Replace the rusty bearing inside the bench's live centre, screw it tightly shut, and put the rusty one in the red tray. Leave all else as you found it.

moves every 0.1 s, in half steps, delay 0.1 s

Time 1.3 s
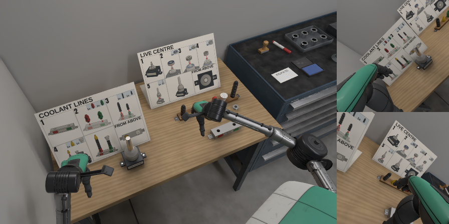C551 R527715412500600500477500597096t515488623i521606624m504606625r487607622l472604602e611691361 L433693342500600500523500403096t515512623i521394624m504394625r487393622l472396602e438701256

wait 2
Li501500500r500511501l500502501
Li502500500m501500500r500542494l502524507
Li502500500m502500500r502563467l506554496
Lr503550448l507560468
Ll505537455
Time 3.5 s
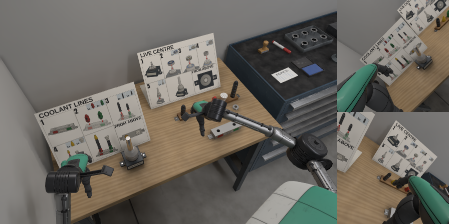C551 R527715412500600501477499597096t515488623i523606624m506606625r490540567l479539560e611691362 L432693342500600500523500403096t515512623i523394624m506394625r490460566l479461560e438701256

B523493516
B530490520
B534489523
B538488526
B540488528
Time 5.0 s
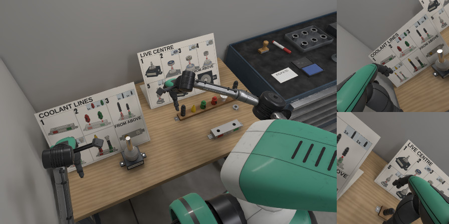C551 R500715444500600500459500591096t515488623i523606624m506606625r490540566l479539560e592691410 L420693357500600500541500409096t515512623i523394624m506394625r490460566l479461560e442701274

hold
hold
L503506516499508496500t500497501i500506501m500503500
L510510531501516492500t500492501i500508501m500508500
L514514544500522488500t500494501i501507500m500505500
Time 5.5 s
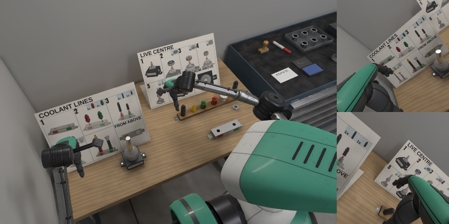C551 R500715444500600500459500591096t515488623i523606624m506606625r490540566l479539560e592691410 L421694360503600500536499407095t515509624i523400625m506397625r490460566l479461560e442699274

L517516552499526486500t500496500i501504500m500505500
L517520558501528484500t500496501e487458519
L515522560503530481500t500498500m500501500e488498547
L518522564503532481500t500494501i499503501m500503500e490532577
L520522567501532482500t500484501i499508501m500508500r500500498l500500498
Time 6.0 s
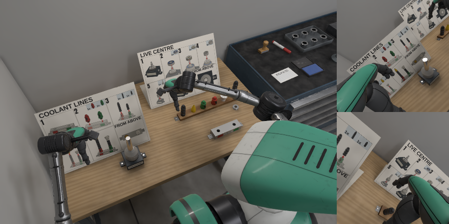C551 R500715443500600500459499591096t515488623i523606624m506606625r490540566l479539560e592691410 L426699373517599497512495401084t515502625i524405626m506402625r490460566l479461560e439695283

L520522567501532482500t500499500i500501500m500501500r500499500l501500500
L520522567501532482500t500505499i500496499m501499500
L520522565501532482500r500500501l500500501
L522524565499532482500m500499500
L520524565499532482500
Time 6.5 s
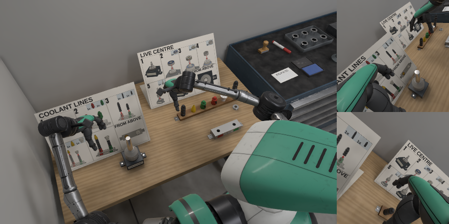C551 R500715443500600500459499591096t515488623i523606624m506606625r490540566l479539560e592691410 L432704390531594490482495402083t515502624i523404625m507404625r490460566l479461560e441701307

L520524564501532484500
L519522558501528486500
L517518552499526486500
L514514544500522488500
L512512534501518492500
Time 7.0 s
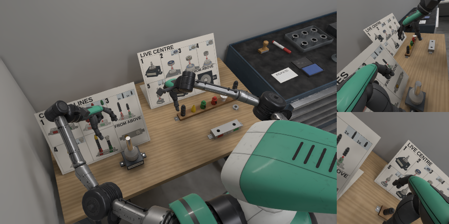C551 R500715444500600500459500591096t515488623i523606624m506606625r490540566l479539560e592691410 L436709404540589480458499409083t515502624i523404625m506404625r490460566l479461560e447697328

L507508519
hold
L500498500500500500500
hold
hold
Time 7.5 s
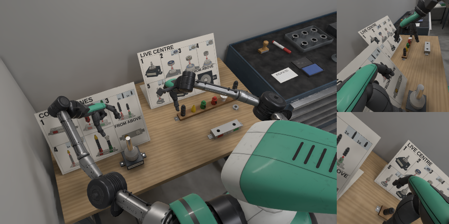C551 R500715443500600500459500591096t515488623i523606624m506606625r490540566l479539560e592691410 L437710406541589479454500411083t515502624i523404625m506404625r490460566l479461560e449695332

L500500500
R509500503500504500500t500505501i500492501m500495500 L504510497t500495500i500506500m500505500
R528500509500512500500t500510501i500486501m500489500 L511528492
R548502516500522500500t500511501i501486500m500488500 L520548486t500497500i500502500m500501500
R563506523500530500500t500513500i501489500m500488500 L529564482t500485500i500507500m500507499r500500498l500500498
R572508526500536500500t500512500i500488500m500488500 L535574481t500499500i500501500m500501500r499500500l501500500
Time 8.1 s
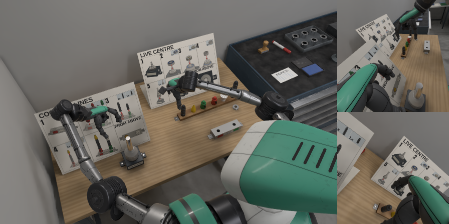C551 R505715445499600500466499594082t515497624i523592625m506596625r490540566l479539560e595691410 L439716405541589479454500411074t515497624i523409625m506408625r490460566l479461560e448700329

R580508528500538498500t500512500i500494500m500488500 L539580479t500503500
R583506530500538498500t500506500i500495500m500490500 L541582478502500498500i500497500r500500501l500500501
R585506529500540498500t500504500i500497500m500495500e543502504 L540582476
R583506530500540500500t500504500i500497500m500497500e543500504 L539576479
R583506530500540500500t500502500e543500502 L534568484500500500500e505532460
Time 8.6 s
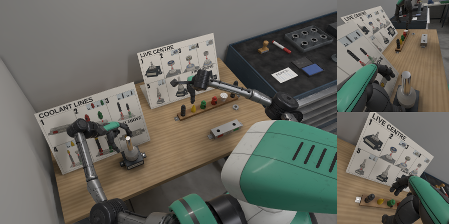C551 R527717453500600501502499600053t515512624i524580625m506580625r490540566l479539560e609694412 L450738399541589479454500411073t515497625i523410625m506409625r490460566l478461560e449717314

R583506530500540498500t501513498i499493499m500492498r500501498l500500498 L526558487
R585506529500540498500t500502500i500499500m500499500r500501500l501500500 L517544491
R585508529500540498500t500499500i500501500m500502500 L511532494
R585508531498540498500t499495501r500500501l500500501
R583506530498540500500
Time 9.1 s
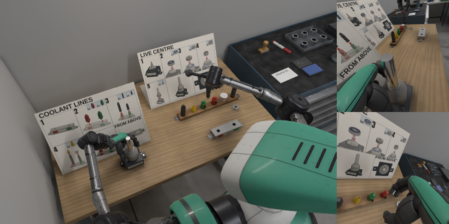C551 R548719460500600501536500593046t515516624i524578625m506578625r490541566l479539560e619695411 L455750397541589479454500411073t515497625i523410625m506409625r490460566l478461560e450721310

R583506530500540500500
R583508530500538498500e534496496
R583508530500540498500e534488496
R583510530500540498500e534482496
R585518529500540498500e533486494
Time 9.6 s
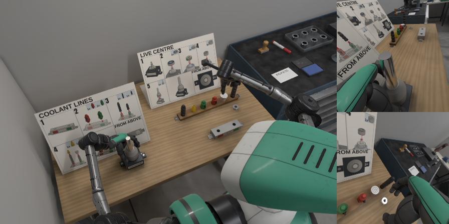C551 R569721467499600500566500575049t515515625i524578625m506579625r490541566l479539560e627694410 L455750397541589479454500411073t515497625i523410625m506409625r490460566l478461560e450721310

R576538527500536500500e529498493
R559570522500528500500
R539594513500518500500
R519600507
R506588501
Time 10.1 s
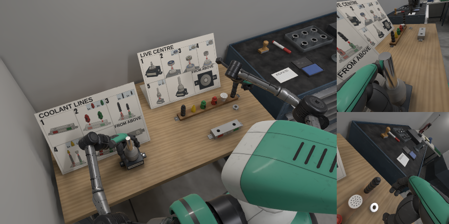C551 R584737472499600500582501557049t515515625i524578625m506579625r490541566l479539560e632698408 L455750397541589479454500411073t515497625i523410625m506409625r490460566l478461560e450721310

R500572498
R500550498502502500500
R500526500
R500506500500500500500
hold
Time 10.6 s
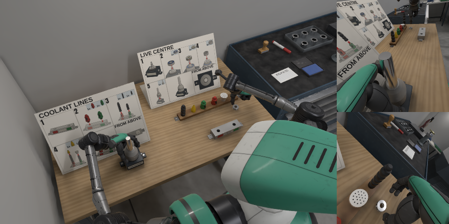C551 R585750473500600500583500556049t515515625i524578625m506579625r490541566l479539560e632703407 L455750397541589479454500411073t515497625i523410625m506409625r490460566l478461560e450721310

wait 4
R498498500
hold
hold
hold
Lt500497500i500506500m500505500
Lt500491500i500511500m500511500
Lt500489500i500513500m500512500
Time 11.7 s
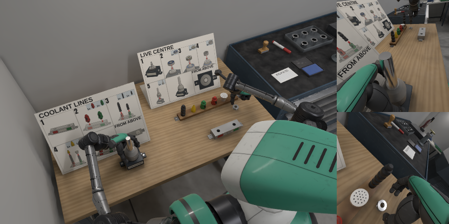C551 R584750473500600500583500556049t515515625i524578625m506579625r490541566l479539560e632703407 L455750397541589479454500411068t515496625i523413625m506412625r490460566l478461560e450721310

Lt500490500i500505500m500510500
Lt500503500i500505500
Lt500496500i500503500m500503499
Lt501478497i499511499m500510497r500500498l501500498
L500500498t503462491i499517497m500516495r500500497
Lt503458489i498519496m500518495r500500497l501500497
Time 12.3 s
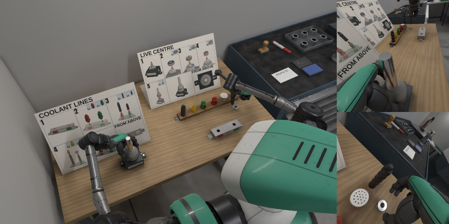C551 R584750473500600500583500556049t515515625i524578625m506579625r490541566l479539560e632703407 L455750397541589479454500411051t515488625i524423625m506422625r490460564l479461558e450721310

Lt504457488i498523495m500522494r500500497
Lt504458487m499522493r500500497l501500497
Lt504459488i498522495r500500497
Lt503463491i497519496m500519495r500500497l500500498
L500500500500498500500t503470494i498516497m500516496r500499497l500500498
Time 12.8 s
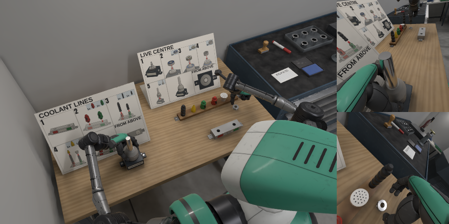C551 R584750473500600500583500556049t515515625i524578625m506579625r490541566l479539560e632703407 L455750397541589479454500411050t515488625i524423625m506422625r490460560l479461554e450721310

L500500498500490500500t502475496i498513498m500513497l500500498
L499498496500478500500t502479497i498512498m500511498r500499498l500499498
L497498496500464500500t503481497i498510498m500510498
L497500496500452500500t505479497i498512498m500512497r499499499l500499499
L497500494500438500500t507471494i498516497m499516495l500499499
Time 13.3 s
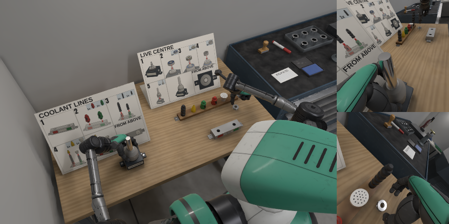C551 R585750473500600500583500556049t515515625i524578625m506579625r490541566l479539560e632703407 L455750397544589488475499403051t512488624i524423626m507421626r490459557l479460552e450722301

L497500492502428500500t508461490i498521495m499521493r500499499
L499500492502424500500t508458489i497522495m499522493r500498499l500499499
L501498492500422500500t507458488
L503498491500418500500t505460489m500520494
L505498493500414500500t504464491i498520496m500518495
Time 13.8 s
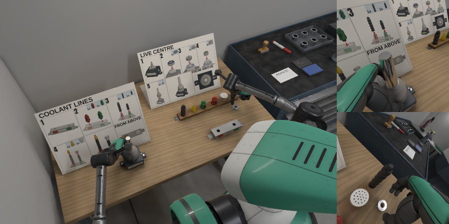C551 R584750473500600500583500556049t515515625i524578625m506579625r490541566l479539560e632703407 L454750397542589518539500408050t516488625i524423626m506422625r490457556l478458551e449720281

L507498493500412500500t503468493i498518497m500516496
L507498495500410500500t503472494i498516497m500515496
L508498497500410500500t503476496i498514497m500513497
L508496497500410500500t502478497i498513498m500512497
L508496499500408498500t502479497
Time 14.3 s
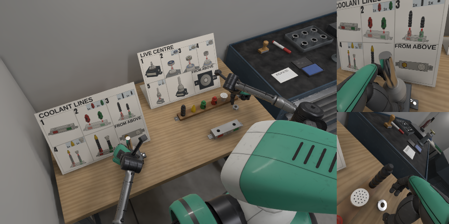C551 R584750473500600500583500556049t515515625i524578625m506579625r490541566l479539560e632703407 L454750396518589543592500461051t516488625i523422626m505422625r490457556l478458551e457732284

L508496501500410498500t502477496
L510496500498416500500t503470494i499516497m501515496
L510496500498428500500t505462490i499520495m500519494e541528592
Re502494502 L509496503498454500500t505460489i498521495m500520494
Lt505461490
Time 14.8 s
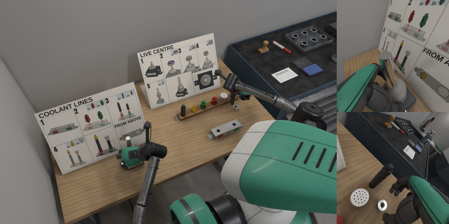C551 R584750473500600500582500557049t515515625i524578625m506579625r490541566l479539560e632702407 L455750396489589545597500524050t515487624i524423626m505422625r490457556l478458551e469742303

L504494501500496500500t505463490m500519494
Lt505466492i498519496m501518495
R502500500 Lt505470494i498517497m501516496
L502498500t505472495i498516497m501515496
hold
hold
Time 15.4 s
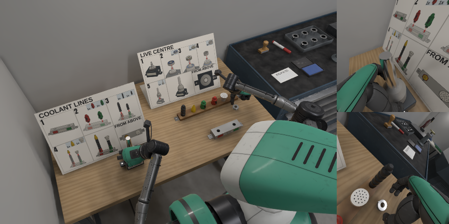C551 R584750473500600500583500556049t515515625i524578625m506579625r490541566l479539560e632702407 L455750396488588545597500526051t515488625i524423626m506422625r490457556l478458551e469742304

Lt503472494
L500500500500500500500
hold
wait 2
L502496502500502500500t503478497i499512498m500511498
L503494504498502500500t501493500i499504500m500504500
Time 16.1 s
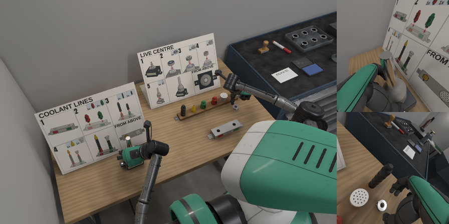C551 R585750473500600500583500556049t515515625i524578625m506579625r490541566l479539560e632702407 L455750396488588545597500526051t516488624i524423626m506422625r490457556l478458551e469742304

L503494504498504500500t500501500i500499500m500499500
Lt500501500i500499500
L502494502500504502500t501502500i500499500m500499500
L502492500500508502500t501502500i500498500m500499500
L500482500498526500500t500505500i500494500m500495500r500501501l500501501
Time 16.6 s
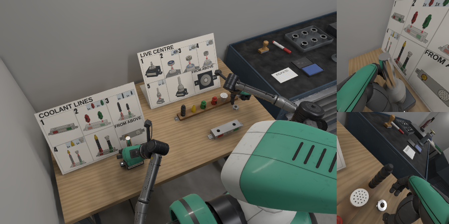C551 R585750473500600500583500556049t515515625i524578625m506579625r490541566l479539560e632702407 L455749396488589545598502522057t516491625i524420626m506418626r490457556l478458551e468741304

L496472499496548499500t500503500i500493499m501495499r500500503
L494458499494572499500t500501500i500496500r500501504l500501504
L494452499492588499500t500499500i500499500r500503504e440448438
L494448503487600506500m500501500r500502505l501501506
L495450505484608513500t500499500m500501500r500500504
